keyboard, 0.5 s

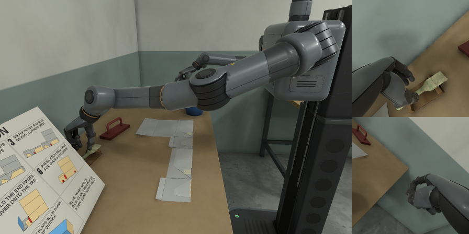R 46 308 1361, -18 98 0, -98 -18 0, 0, tips 35 77 94, 30 110 121, 6 40 65, -13 37 59. L -343 374 673, 0 100 0, 98 0 -21, 28, tips 16 -25 124, 25 -69 125, 6 -69 124, -13 -40 67. Base. Camera 440, 0 37 93, 100 1 0

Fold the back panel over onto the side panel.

R> d1 L> r11 s1 x1
